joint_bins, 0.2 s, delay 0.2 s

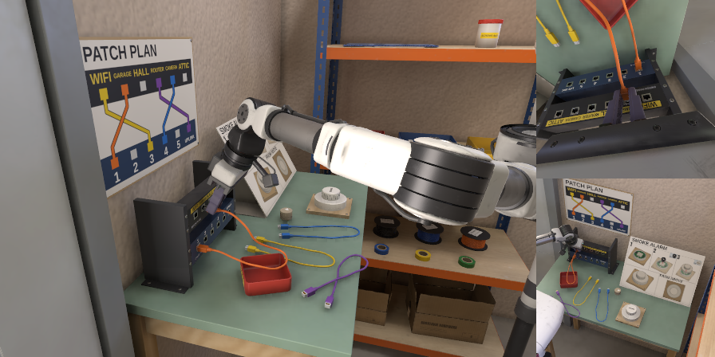R joints -64 106 86 101 -88 -70 -45, 830 108 1064, 45 3 -89, -7 100 0, 12. Torso joints 668. Camera 476 733 1407, 32 -87 -37, -94 -35 0

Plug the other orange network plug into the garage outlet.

132 127 129 122 128 128 131 1 128
